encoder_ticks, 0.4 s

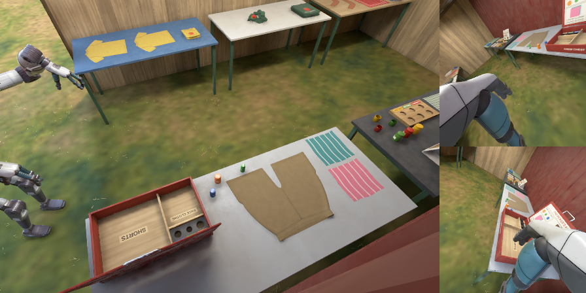R joints 111 64 -63 107 71 -86 40, 733 -353 431, -1 -1 -100, 100 0 -1, 119, tips 21 -14 152, 30 130 154, 6 130 155. L joints 92 57 -36 108 63 -98 35, 728 352 433, 0 0 -100, -100 0 0, 119, tips 22 14 152, 30 -130 154, 6 -130 154. Torso joints 469. Base. Camera 1602 -958 1369, 5 62 -78, 100 -8 0
3307,2774,1336,3266,2856,1069,2499,119,21,-14,152,30,130,154,6,130,155,3095,2691,1634,3275,2760,937,2445,119,22,14,152,30,-130,154,6,-130,154,469,0,0,2048

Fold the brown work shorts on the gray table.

3307,2774,1336,3265,2856,1069,2498,119,21,-14,152,30,130,154,6,130,155,3095,2690,1634,3274,2760,937,2445,119,22,14,152,30,-130,154,6,-130,154,469,34,43,2011
